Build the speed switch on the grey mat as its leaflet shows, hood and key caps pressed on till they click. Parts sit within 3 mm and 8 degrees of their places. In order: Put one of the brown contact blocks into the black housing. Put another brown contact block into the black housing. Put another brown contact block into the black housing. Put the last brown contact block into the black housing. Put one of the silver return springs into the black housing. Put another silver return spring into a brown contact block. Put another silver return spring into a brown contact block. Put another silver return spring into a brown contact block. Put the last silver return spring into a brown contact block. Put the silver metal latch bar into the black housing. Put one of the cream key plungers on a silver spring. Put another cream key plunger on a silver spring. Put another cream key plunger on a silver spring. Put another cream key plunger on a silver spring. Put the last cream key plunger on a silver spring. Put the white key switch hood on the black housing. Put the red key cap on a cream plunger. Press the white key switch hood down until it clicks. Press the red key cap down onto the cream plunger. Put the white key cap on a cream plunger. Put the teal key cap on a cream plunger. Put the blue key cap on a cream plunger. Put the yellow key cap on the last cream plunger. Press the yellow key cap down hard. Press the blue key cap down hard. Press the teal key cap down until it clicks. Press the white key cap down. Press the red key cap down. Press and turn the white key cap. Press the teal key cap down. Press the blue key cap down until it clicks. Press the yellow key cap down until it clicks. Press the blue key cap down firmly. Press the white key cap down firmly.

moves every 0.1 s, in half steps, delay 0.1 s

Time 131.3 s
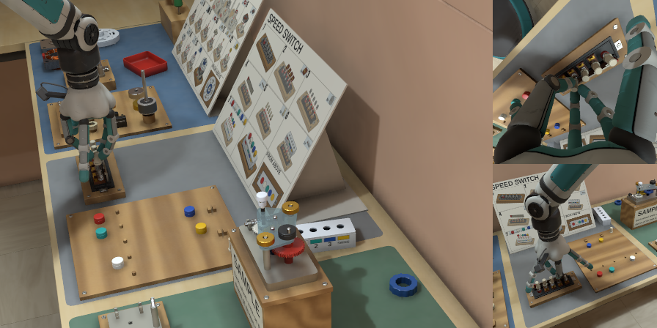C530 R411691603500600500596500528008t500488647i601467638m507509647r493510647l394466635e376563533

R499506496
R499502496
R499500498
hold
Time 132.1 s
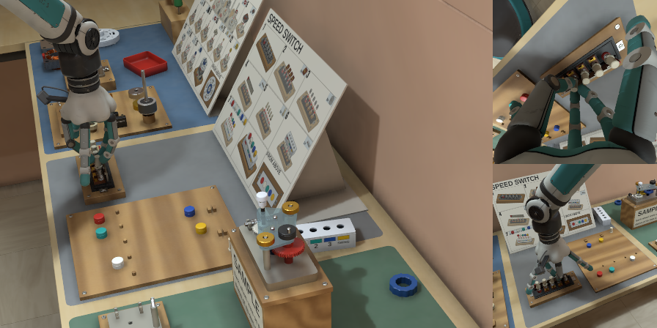C530 R412693603500600500596500528008t500488647i601467638m507509647r493510647l394466635e376564533

R499500496t500499500m500501500r500501500
Rm501501500r500501500
Rt500499500r499501500
Rt500498500m501502500r499502500
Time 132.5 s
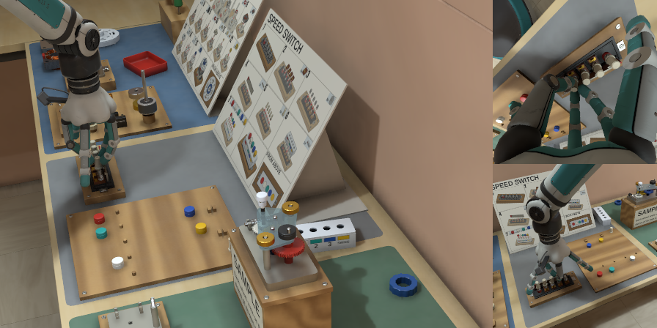C530 R412693603500600500596500528011t500486647i601467638m508510648r492511647l394466635e376564533

Rt500495500i501500500m503504500r497504500
R499494498t500492499i506498496m505507499r496506499l496499497
R499484498t500493499i508497494m505507499r495506499l495498496
R504474492t500495500i508497493l495498496
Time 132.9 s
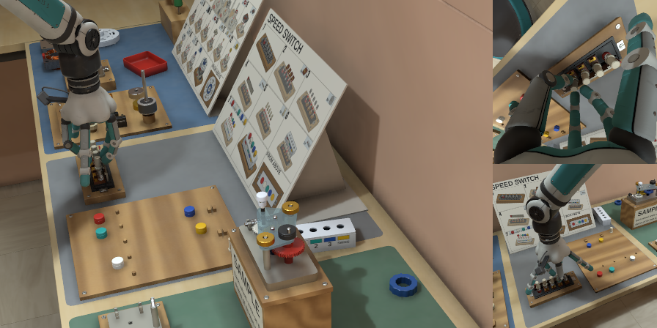C530 R412693603500600500596500528022t500480646i605466636m511515647r489515647l392465634e376564533

R523470474i506498495r498503500l496499496
R543470452l497499497
R559480437500502500500i502499498
R572492429500504500500
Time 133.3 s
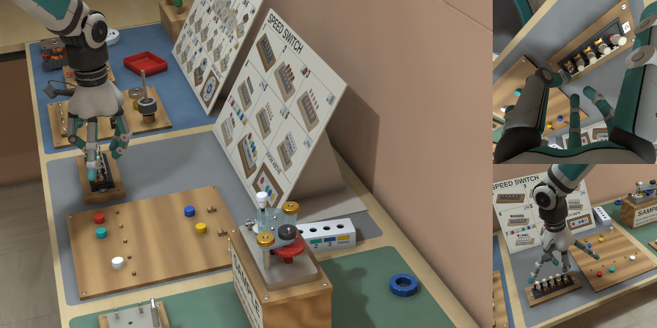C530 R419687596500600500596500527030t500477647i612464630m514518646r486519646l388464630e378559529

R577500425500504500500
R578502422500506500500i502499498
R578502422500506500500i503499497
R577504420499506498500
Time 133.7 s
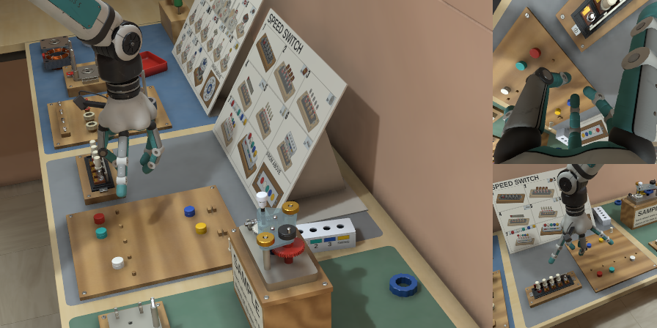C530 R436687579499600501597500524030t500477647i611464631m514519646r486519646l388463629e386557521

R577504420499506498500i501500499
R578502422500506500500i501500499
R578502422500506500500
R577504420499506498500
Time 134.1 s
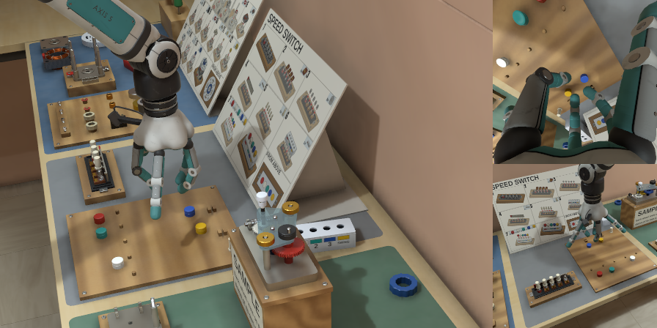C530 R454688562499600501598500519030t500477647i611464631m514519646r486519646l388463629e395558513

R577504420499506498500
R576504423497506499500
R570506429
R559508441500502500500
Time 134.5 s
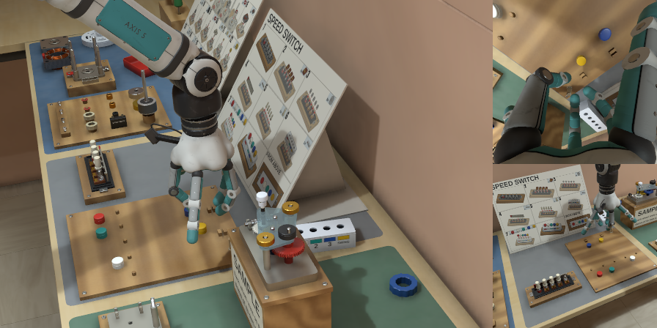C530 R471690545500600500599500515030t500477647i611464631m514519646r486519646l388463629e403561505

R538512461
R519514479499502498500
R504510492
hold
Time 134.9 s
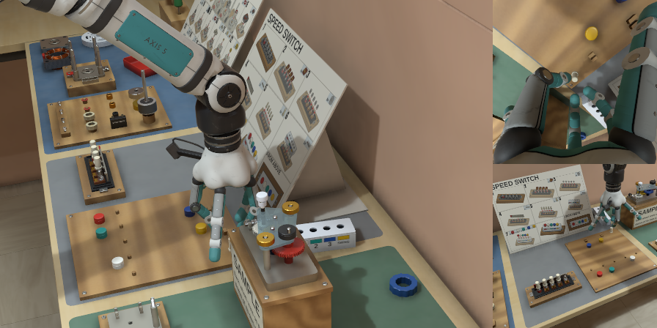C530 R479693538500600500599500514030t500477647i611464631m514519646r486519646l388463629e409565502

hold
R499498498
R499500498t500502500m499499500r501499500
R499510498t500505500m497496500r503496500
R499522498t500505500
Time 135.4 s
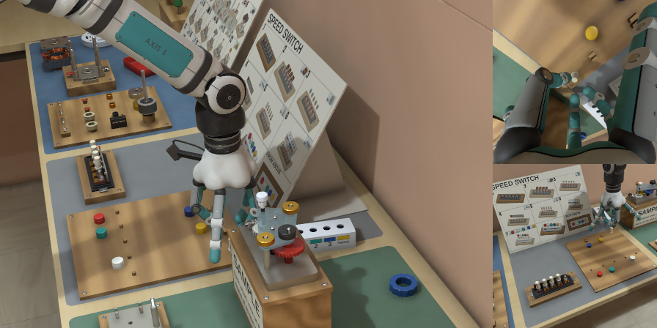C530 R479694538500600500599500514029t500478647i611464631m513518646r487518646l388463629e409565502

R499528496t500505500m497496500r503496500
R501528497502500499500t500505500m497496500r503496500
R499520498t500505500m497496500r503496500
R499512496t500506500m497496500r503496500
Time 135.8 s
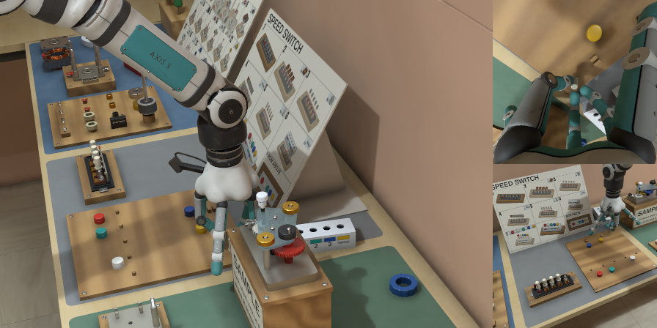C530 R479700538500600500599500514017t500484647i611464631m510513647r490514647l388463629e411569503

Rt500506500m497496500r503496500
Rt500506500m497496500r503496500
Rt500502499m499499499r501499499
Rt500504497i500500499m497497497r502497497l502501502
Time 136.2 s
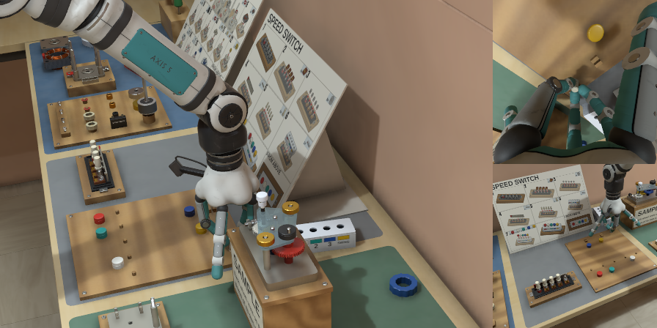C530 R479701538500600500599500514009t500489648i611464631m508511648r492511648l388463629e412570503

Ri498501501l505502504
Ri498501502m498497498l506502505
Ri499500501l506502505
R497496499l505501504
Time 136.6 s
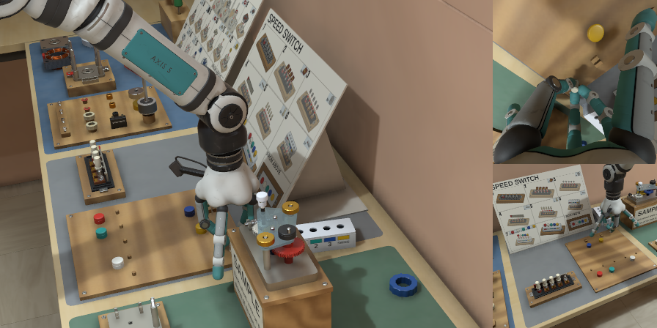C530 R479701538500600500599500514009t500489647i607465635m508510647r492511646l392465634e412570503

R496484501l505501504
R491472505
R470466524
R444468548
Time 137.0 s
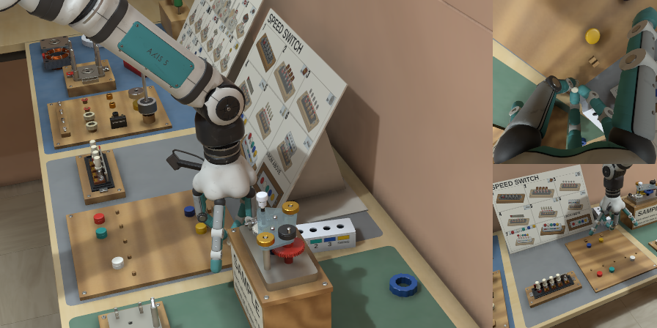C530 R477697539500600501599500513009t500489647i607465634m508510647r492511646l397466638e410568503

R426474564500498500500i499500501
R418482571500496500500
R415486574500494500500
R413486574501494502500
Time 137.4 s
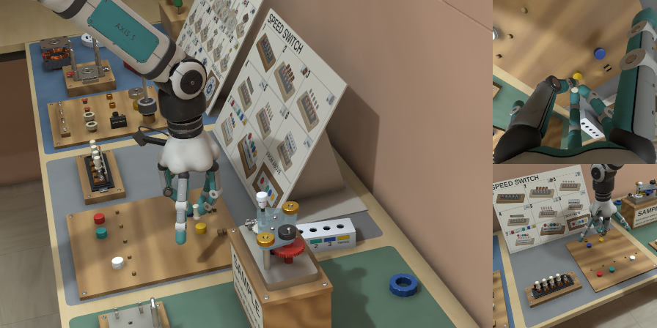C530 R461692554501600500599499516009t500489647i607465635m508510647r492511646l398466638e401561509

R411486575501494502500
R413486574500492500500
R413486576500492500500
R413486576501494502500
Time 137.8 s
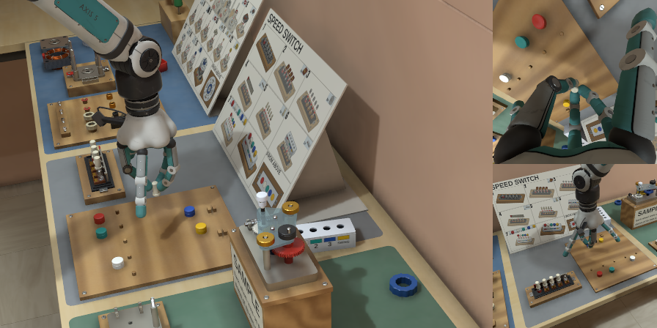C530 R439690574501600500598499522009t500489647i606465635m508510647r492511646l398466638e389557519

R413486574503494501500
R414488572503494501500
R419490568501494502500
R429494561
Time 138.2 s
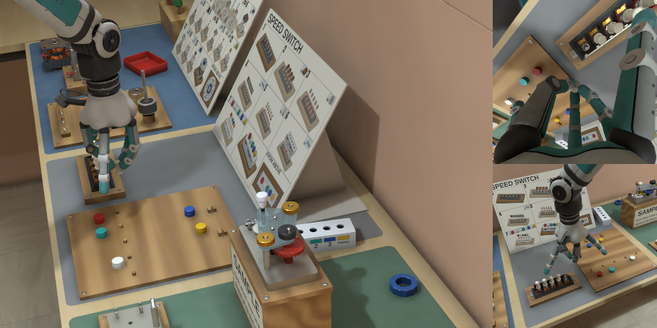C530 R420687591500600500596500526009t500489647i606465635m508510647r492511646l398466638e379557526

R452504541500498500500
R476512518
R491508505
R497502499503500501500
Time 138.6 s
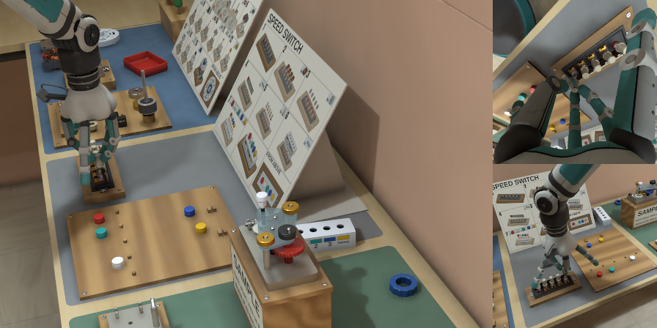C530 R413689597500600500596500527009t500489647i606465635m508510647r492511646l398466638e376559529

hold
hold
R497500499
R495502497
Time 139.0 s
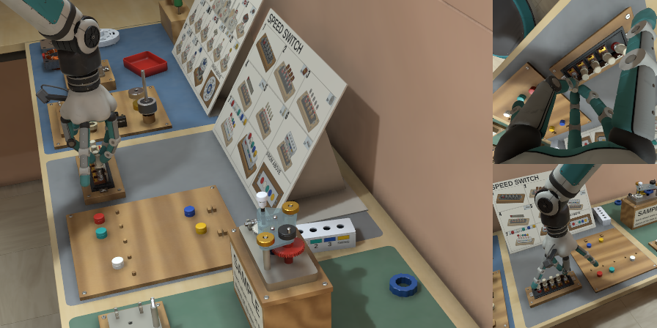C530 R413689597500600500596500527009t500489647i606465635m508510647r492511646l398466638e376559529

R497504497
R499506498
R499508498
R499508498
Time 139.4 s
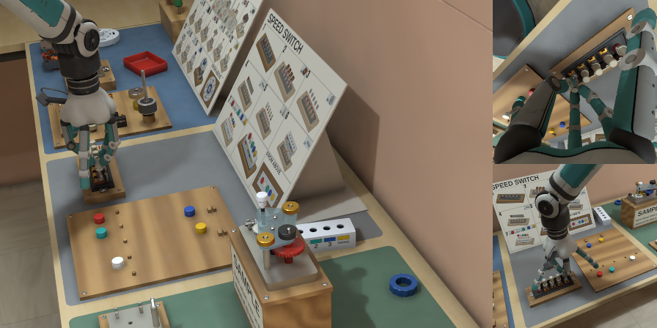C530 R413691597500600500596500527009t500489647i606465635m508510647r492511646l398466638e377560530

R499506498
R499502498m497498498r502498499
hold
hold
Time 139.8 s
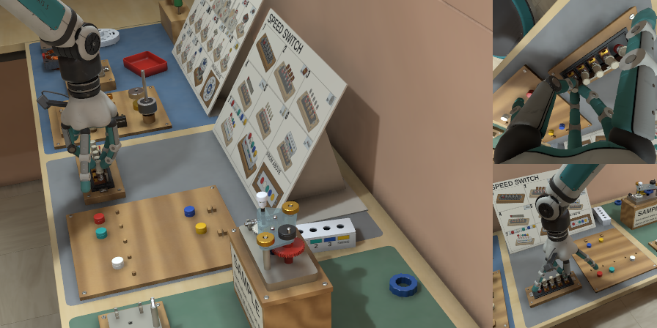C530 R413693597500600500596500527009t500489647i606465635m507511647r492511647l398466638e377561530

R497500497t500502499m499499499r501499499
R497502497t500499500m500499500r500499500
R499502498m501500500r500500499
Rt500499500r500501500
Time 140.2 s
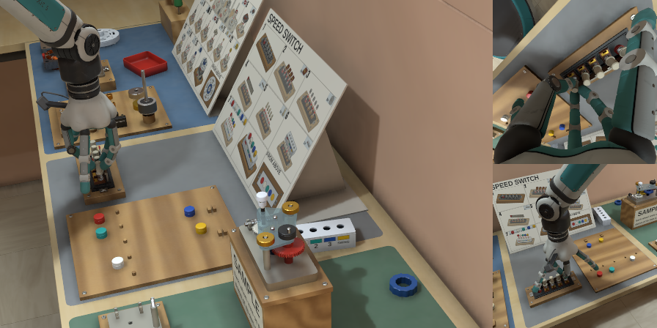C530 R413693597500600500596500527010t500488647i606465635m508511647r491511647l398466638e377561530

Rt500499500m501501500r499501500
Rt500499500m501502500r499502500
Rt500495500m503504500r497504500l499500500
R499494496t500491500i503499497m505507500r495507500l494498496
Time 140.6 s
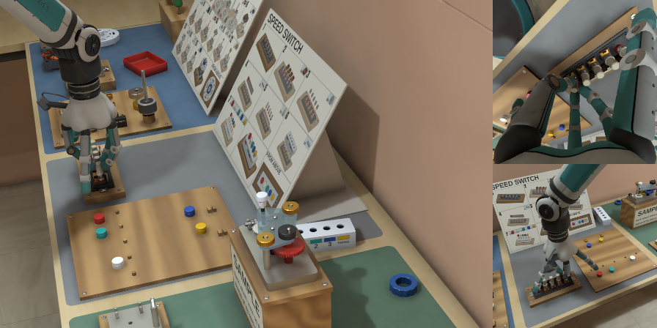C530 R413693597500600500596500527013t500487647i606465635m509512647r491513647l398466638e377561531

R499482496t500489499i505499496m506508500r494509500l492498494
R503470495t500489499i505499495m507509500r493510500
R515456482t500489500i504499496m507510500r493510500
R531446467500498500500t500489500m507510500r493510500l496499496
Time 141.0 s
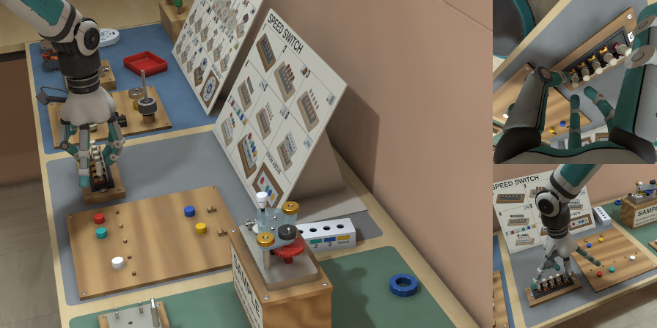C530 R413689596500600500596500527037t500474646i610464631m516521646r484522646l391465633e377559529

R549454449500494500500t500491500m505508500r494508500
R561470436500488500500i501500499r497504500l496499496
R571484427500478500500
R576492423499470498500t500499500l496499496
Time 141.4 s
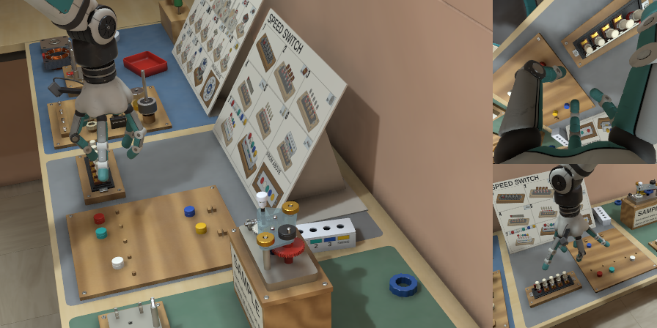C530 R425681585500600501594500534058t500464646i612464629m521530646r478530646l391465633e379553521

R579496420497466499500l496498496
R579496420497462499500
R580496422500462500500
R582498423500464500500
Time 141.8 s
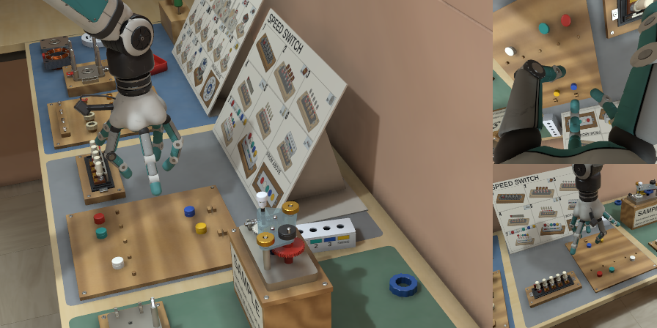C530 R443680567500600500581500559058t500463646i612464629m522530647r478530646l389464631e387551513

R585498426499462498500
R587498430499460498500
R590498435499458498500
R594500440499454498500
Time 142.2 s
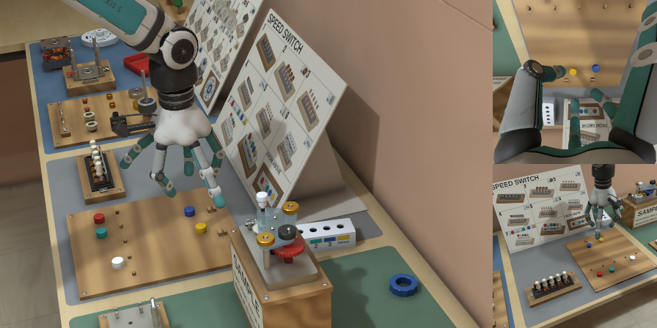C530 R463680551500600500560500580058t500463646i612464629m522530647r478530646l388463630e396553506

R599502447500452500500
R602502457500450500500
R597504469499452498500
R591506481499456498500
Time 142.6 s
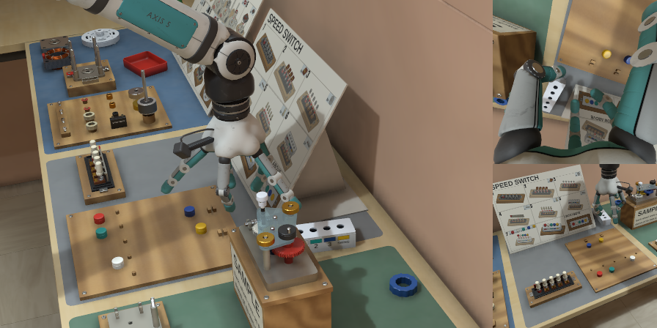C530 R485681541499600500526500597058t500463646i612464629m522530647r478530646l388463630e407563501

R586514487499460498500
R584526492501462497500
R569540499501468497500
R547548504499476498500
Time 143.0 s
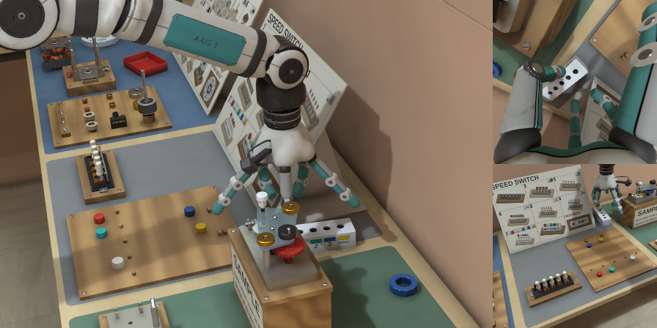C530 R505686539499600500496500600058t500463646i612464629m522530647r478530646l388463630e418580501

R525542507499486498500
R511530507501494497500
hold
R500502500
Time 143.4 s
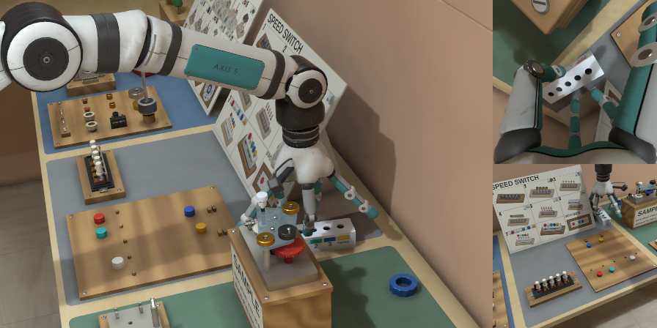C530 R510694541500600500486500599058t500463646i612464629m522530647r478530646l388463630e422595502

R499498498
hold
R497500497
R497508499
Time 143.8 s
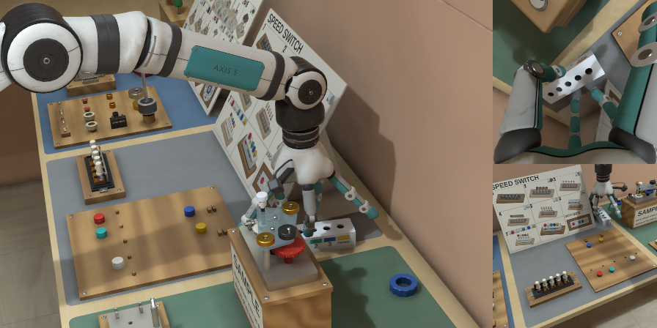C530 R510694541500600500486500599058t500463646i612464629m522530647r478530646l388463630e422596502

R498518501
R498524501
R497524499
R499516498
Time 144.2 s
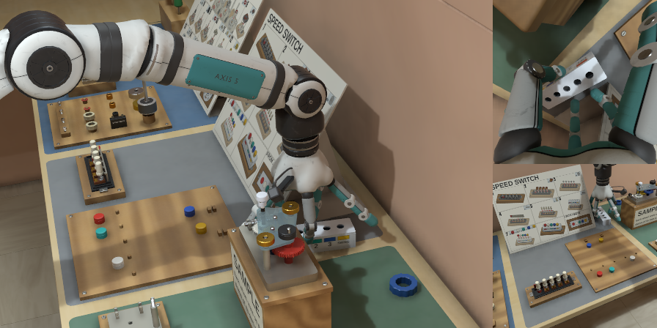C530 R510699541500600500486500599058t500463646i612464629m522530647r478530646l388463630e423598503

R497510499
hold
hold
hold
R499500496t500503500m498497500r502498500l499500499
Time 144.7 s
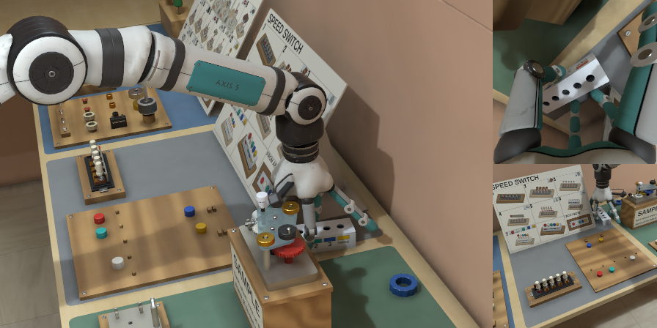C530 R510701541500600500486500599058t500463646i612464629m522530647r478530646l388463630e423600503

R499502496t500505500m497496500r502496500
hold
R499498498t500505500m497496500r502496500
Rt500505500m497496500r503497500
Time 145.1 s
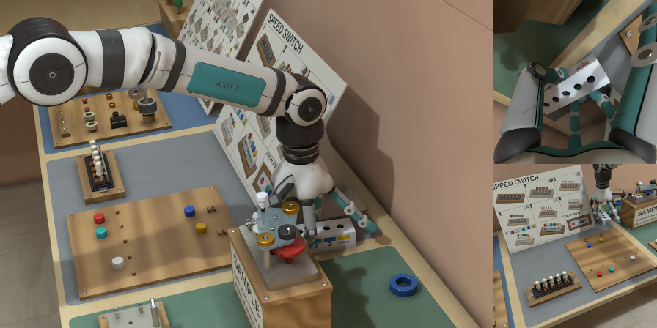C530 R510702541500600500486500599050t500468646i612464629m519527647r480527646l389464631e423601503

Rt500499500m499498500r503497500
Rt500505498i500500501m497496498r503497499
Rt500517492i498501502m491487493r508489494l501500501
Rt500528485i494502505m486480488r513482489l504501503
R499496496t500529483i494502505m486478487r513479487l506502505
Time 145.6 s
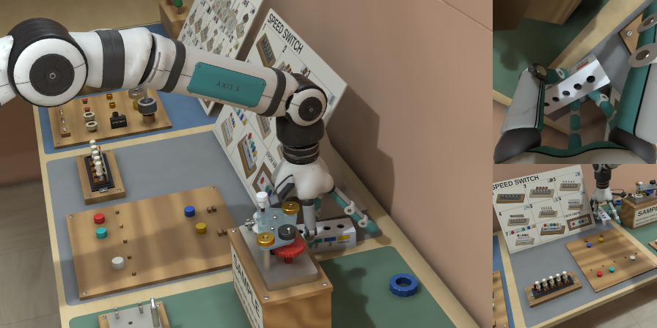C530 R510702541500600500486500599045t500470646i612464629m517525646r482525646l389464631e423601503

R497484497i494502505l506502505
R497470497i494502505l506502505
R492448494i494502505r511479489l506502505
R482434489500502500500t500527485i494502504m488477488
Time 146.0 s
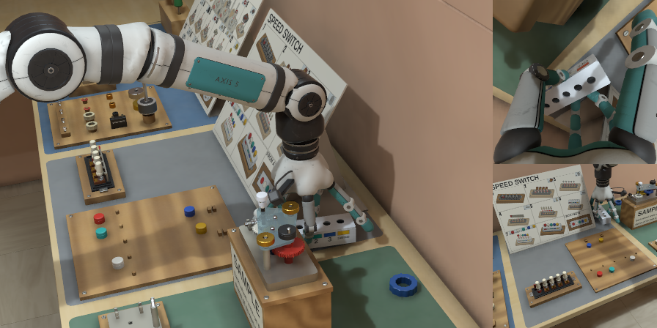C530 R510699541500600500486500599043t500471645i605466636m516525646r484525645l396466637e423598503

R462428481500508500500i493502504
R440436475501514502500i493502504
R417446485501526502500i493502504m489477487
R404460504500538500500i493502504
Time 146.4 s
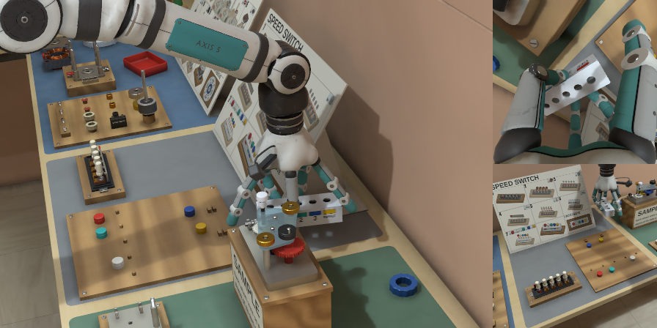C530 R502685538500600500492500600042t500471646i597469641m516525646r483525645l400467640e417578500

R402474521498542501500
R404484533499540503500
R407490545501544502500i498501501r510478488
R410492552501550502500
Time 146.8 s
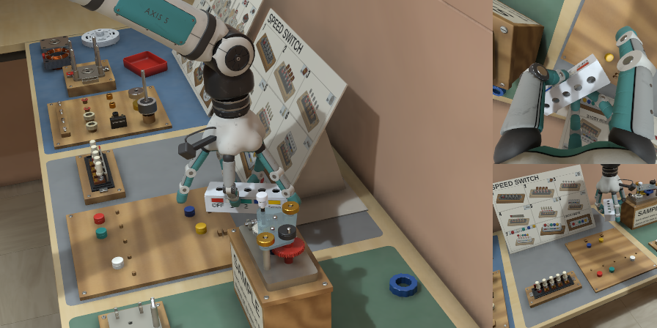C530 R481679542501600500522500598042t500471646i591471644m516525646r483525645l400467640e405560501

R410494561501550502500
R410496567501546502500t500528484m490476487
R412496573501542502500
R418496577500540500500
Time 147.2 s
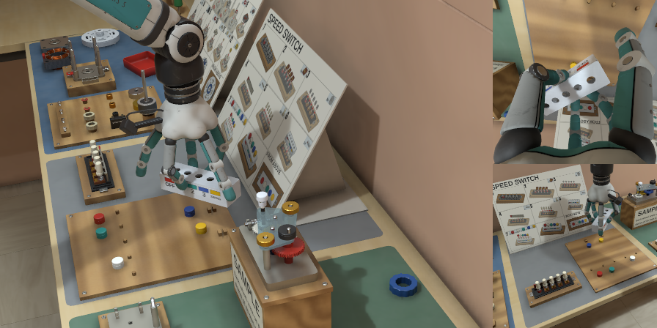C530 R461678556500600500556500583042t500471646i590471645m516524646r483524645l400467640e395553507

R420496578500538500500
R421498580501536502500
R421498582503534501500i499500500m491476487r509478488
R424498583503534501500
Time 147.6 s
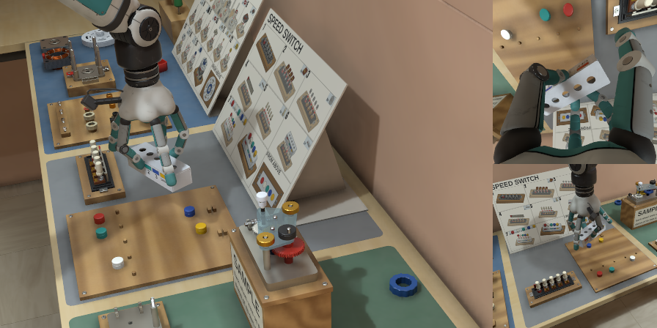C530 R443677574500600499578500562042t500471646i590471645m516524646r483524645l400467640e387552515

R426496583501536502500
R426496585500538500500
R426500583502532499500
R427502580502522499500
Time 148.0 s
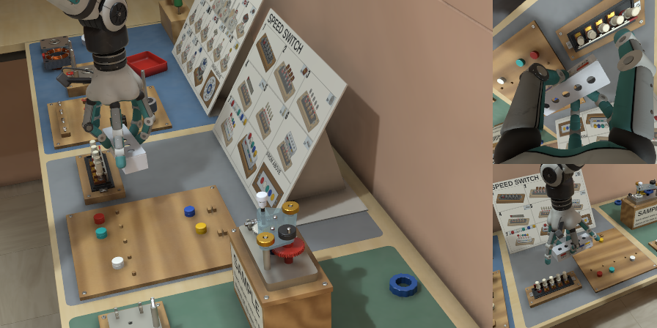C530 R426677593500600499592500538042t500471646i589471645m516524646r483524645l400467640e380555524

R435510571501512502500m492475487r508477489
R444518560501506502500
R464524539
R484522516
